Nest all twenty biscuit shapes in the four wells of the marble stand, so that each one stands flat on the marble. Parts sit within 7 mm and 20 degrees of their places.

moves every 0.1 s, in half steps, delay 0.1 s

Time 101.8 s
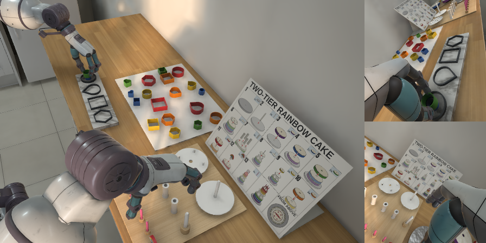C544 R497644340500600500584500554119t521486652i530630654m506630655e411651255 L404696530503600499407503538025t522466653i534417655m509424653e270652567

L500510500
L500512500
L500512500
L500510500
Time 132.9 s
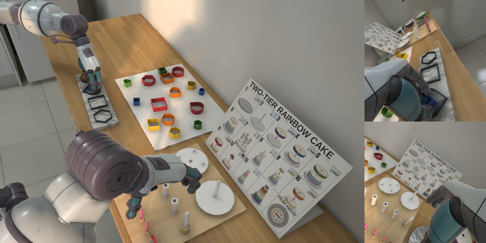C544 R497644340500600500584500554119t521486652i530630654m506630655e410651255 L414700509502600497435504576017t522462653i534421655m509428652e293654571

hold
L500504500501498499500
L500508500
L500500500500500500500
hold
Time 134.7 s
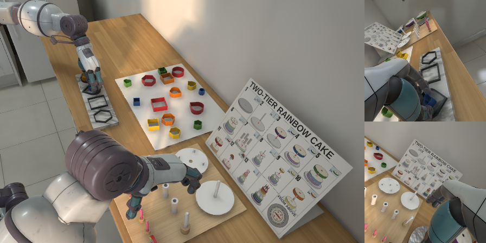C544 R497644340500600500584500554119t521486652i530630654m506630655e410651255 L414700509503600497434504575020t522462652i534418655m509425652e293655571

L499460501500498500500t500517501i500493500m500488502
L503458503500490500500t500509501m500492501
L510464504500482500500t500501500
L529468510500470500500t500496500i500501500
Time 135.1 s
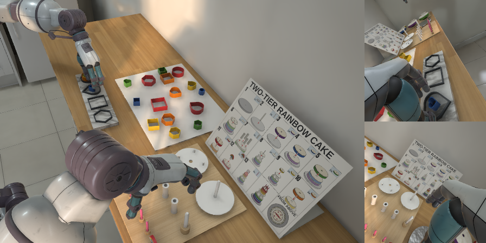C544 R497644340500600500584500554119t521486652i530630654m506630655e410651255 L415693509503600497432504573047t522478653i534410655m509412654e293653571

L549470518500456500500e520472499
L567478527500446500500
L580486534501440499500
L585498535501438499500
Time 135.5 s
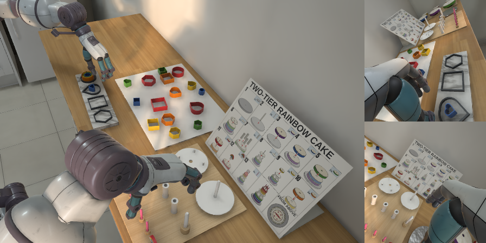C544 R497644340500600500584500554119t521486652i530630654m506630655e410651255 L424687513503600498413503549043t522474653i534410655m509411654e297648571

L585506535501438499500
L575516531501444499500e559484495
L562524525504452498500
L544524517504464498500
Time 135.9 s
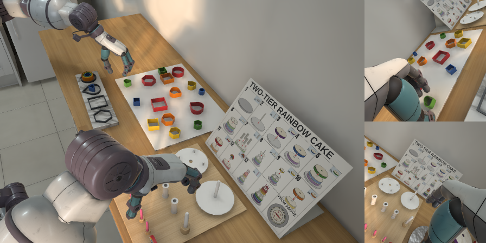C544 R497644340500600500584500554119t521486652i530630654m506630655e410651255 L442688521502600499400502506043t522474653i534411655m509411654e310645571

L526520510501476499500
L512512505501488499500
L501506501
hold
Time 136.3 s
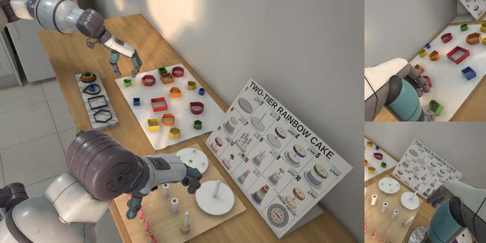C544 R497645340500600500584500554119t521486652i530630654m506630655e410651255 L449692523503600500401503486043t522474653i534411655m509411654e317645570

hold
L499514504500502500500
L497528509500504500500
L497532509
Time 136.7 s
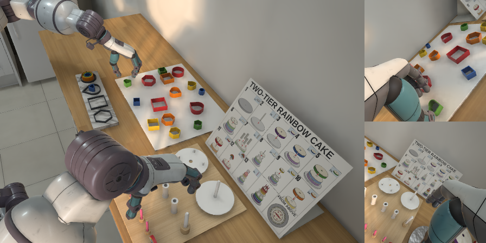C544 R497644340500600500584500554119t521486652i530630654m506630655e410651255 L449692523503600501401503486043t522474653i534411655m509411654e317646570

L499530501
L499528499
L500524500e496506502
L500516500
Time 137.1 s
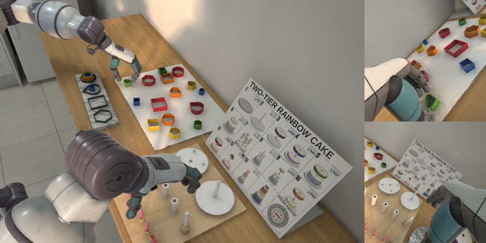C544 R497644340500600500584500554119t521486652i530630654m506630655e410651255 L448700524503600500401503488043t522474653i534411655m509411654e316649570

hold
hold
hold
Lt500496500i500505500m500504500
Lt500493500i500508500m500507500
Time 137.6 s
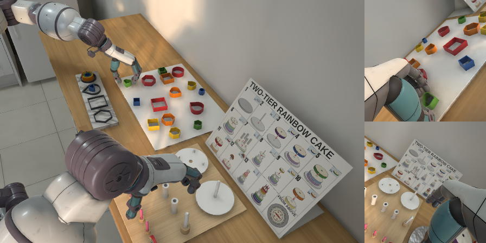C544 R497644340500600500584500554119t521486652i530630654m506630655e410651255 L448702524503600500401503488043t522474653i534411655m509411654e316649570

Lt500490500m500510500
Lt500496500i500507500m500505500
Lt500501500i500502500m500505500
Lt500497499i499504499m500500499
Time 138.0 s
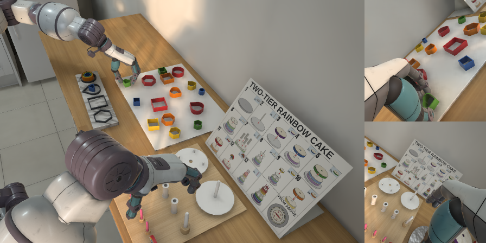C544 R497644340500600500584500554119t521486652i530630654m506630655e410651255 L448702524503600500401503488029t521468654i534417656m509420655e316649570

Lt501491498i499505498m500501499
Lt501488497i499506498m500502498
L500488500
L500468500t502490498i499508498m500503499
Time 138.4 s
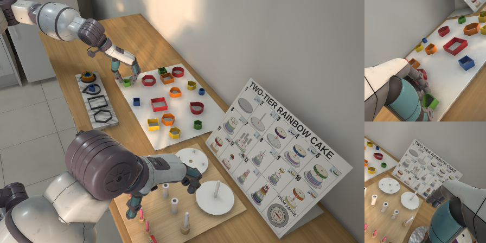C544 R497644340500600500584500554119t521486652i530630654m506630655e410651255 L448702524503600500401503488026t521466653i534417655m509422653e316649570

L499458499500506500500i499509498
L496460499500516500500
L484466493500526500500e483486501
L465466484500538500500e465486503
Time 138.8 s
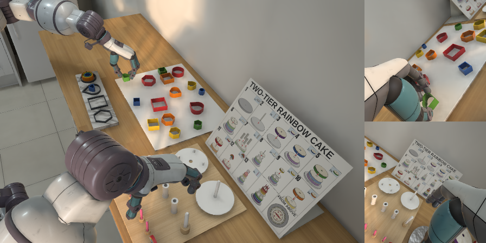C544 R497645340500600500584500554119t521486652i530630654m506630655e410651255 L447693524503600500400503496025t520465653i535417655m509424652e315647570

L445468476500550500500
L428478469500558500500
L418492465499564501500
L417498463499566501500
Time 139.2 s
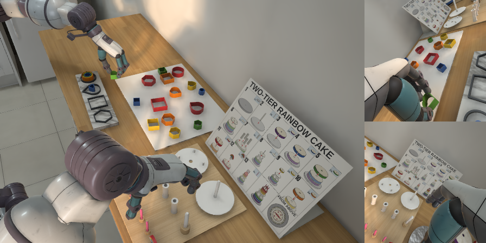C544 R496645340500600500584500554119t521486652i530630654m506630655e410650255 L434688518504600501406503535025t520465653i535417655m509424652e306646571

L424506465497562503500e466516501
L431512469497556503500e472512501
L445512476497544503500t504491499
L464512483497530503500
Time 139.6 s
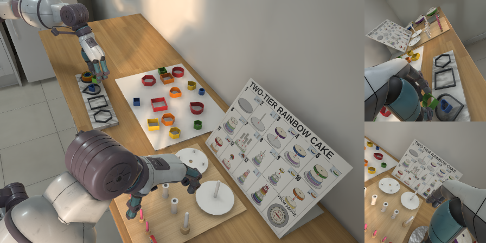C544 R497644340500600500584500554119t521486652i530630654m506630655e410651255 L418689511504600499430503571025t520465653i535417655m509424652e297650571

L480510489497518503500
hold
hold
L500502500
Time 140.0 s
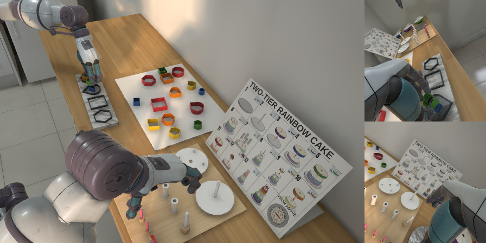C544 R497644340500600500584500554119t521486652i530630654m506630655e410651255 L415691509502600498438503579025t522466653i535417655m509424652e296651571

hold
hold
hold
L500504500500498500500
L500508500500494500500
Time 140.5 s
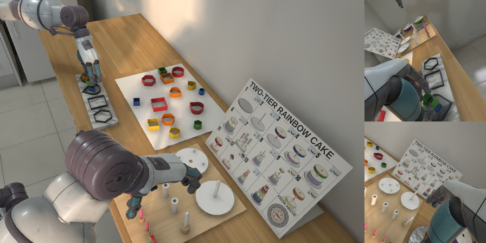C544 R497644340500600500584500554119t521486652i530630654m506630655e410651255 L415691509502600497438503579025t522466653i535417655m509424652e296652571

L500512500
L497512500
L497512500
L500512500
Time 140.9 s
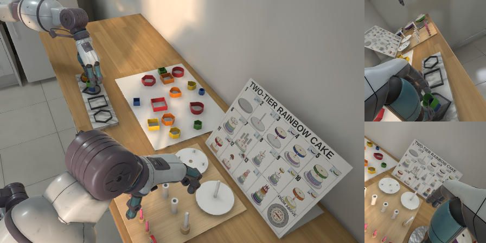C544 R497644340500600500584500554119t521486652i530630654m506630655e410651255 L414693509502600497436503577025t522466653i535417655m509424652e295652571

L503512500500498500500
L503512500
L500510500
L500510500
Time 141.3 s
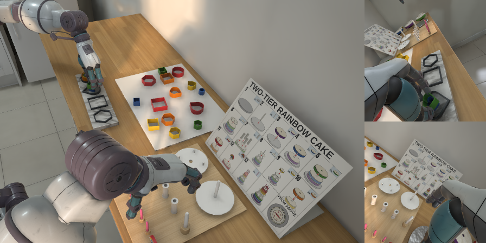C544 R497644340500600500584500554119t521486652i530630654m506630655e410651255 L415696509502600497436503576025t522466653i535417655m509424652e295653571

L500510500
L500512500
L500512500
L500512500
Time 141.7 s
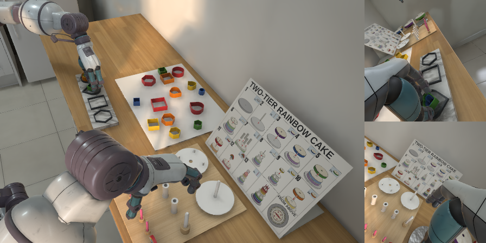C544 R497644340500600500584500554119t521486652i530630654m506630655e410651255 L415698509502600497436503576025t522466653i535417655m509424652e294654571

L500510500
L500500500
hold
Lt503492498i498511498
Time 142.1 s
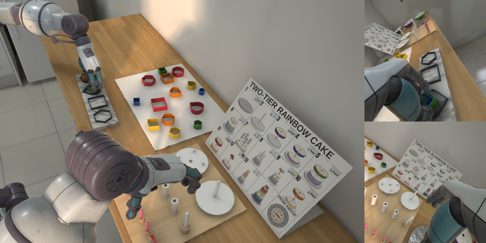C544 R497645340500600500584500554119t521486652i530630654m506630655e410651255 L415699509502600498436503577024t522465653i535416655m509424652e295655571

hold
hold
hold
Li498510497
Lt501496499i499505499
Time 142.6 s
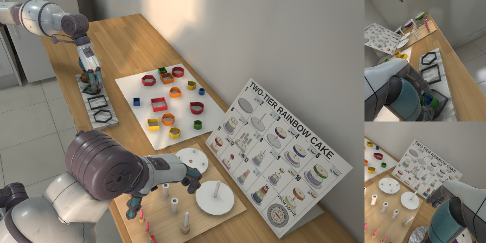C544 R497644340500600500584500554119t521486652i530630654m506630655e410651255 L415699509502600497436503576025t522465653i534417656m509424652e295655571

L499502501t500501500i501500500
Li500499500m500499500
hold
Lt500502500i499500500m500498500
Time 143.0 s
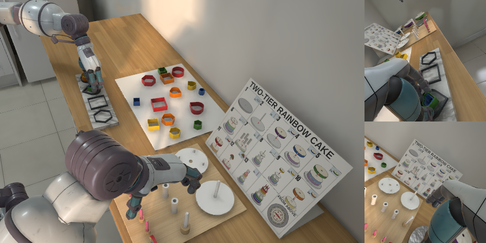C544 R497644340500600500584500554119t521486652i530630654m506630655e410651255 L415699509502600497436503576026t522465653i535415656m509424652e294655571

Lt500503500i500499500m500498500
Lt500508500i500496499m500494500
L500496500t500513500i499492498m500490501
L500482500t500518501i499489499m500487502
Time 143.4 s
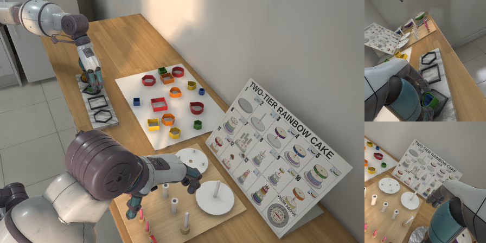C544 R497644340500600500584500554119t521486652i530630654m506630655e410651255 L415699509502600497436503576028t522466652i534413656m509421652e294655571

L501466501500498500500t500518501m500489502
L507458501500492500500t500504500i500498500
L518458501500484500500t500498500i500502500m500497500
L547464505500474500500t500495500
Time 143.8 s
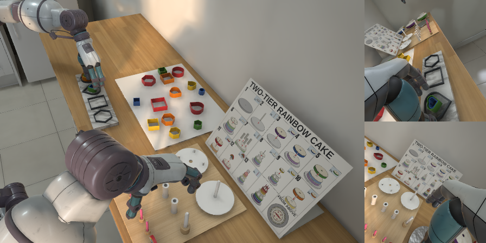C544 R497644340500600500584500554119t521486652i530630654m506630655e410651255 L415693509502600497434503575058t521483653i533403655m509407654e295653571

L577470511500464500500m500499500e552476500
L604482515501454499500e571472497
L619492516503448500500e585470494
L626498514501448499500e594474490
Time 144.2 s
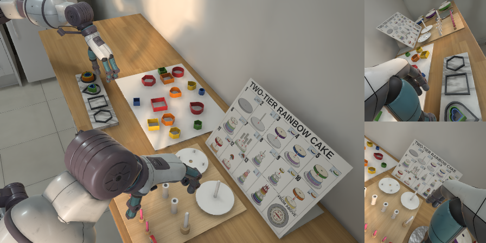C544 R497644340500600500584500554119t521486652i530630654m506630655e410651255 L431687511502600498416503555052t522479653i533406655m509406654e305648571

L628498515503448497500
L627502517503446497500
L627500517503446497500e605476472
L628500515503446497500e609476465
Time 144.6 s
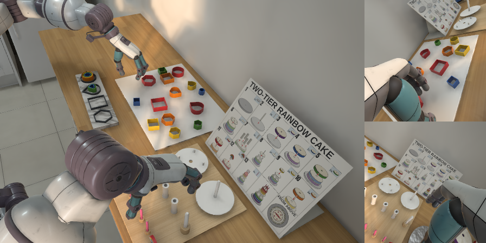C544 R497644340500600500584500554119t521486652i530630654m506630655e410650255 L458686515502600499402502518052t522478653i533406655m509406654e328644568

L628500515503446497500e614480456
L627502517503446497500e617482448
L627500517503446497500e617484439
L627506517504448498500e623486426
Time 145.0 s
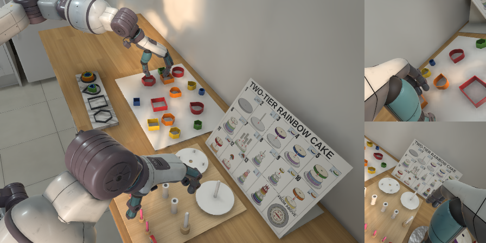C544 R497644340500600500584500554119t521486652i530630654m506630655e410650255 L482686518501600499402501482052t522478653i533406655m509406654e352639558

L625510515506448497500e620494418
L614516513506452497500e609502415
L594524511504458498500e596506417
L567522508504468498500
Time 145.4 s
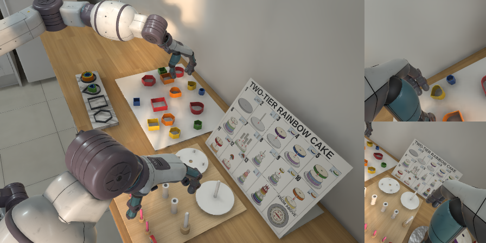C544 R497645340500600500584500554119t521486652i530630654m506630655e410651255 L512688522501600500418501443052t522478653i533406655m509406654e378638541

L543518504503480497500
L519512504503490497500
hold
hold
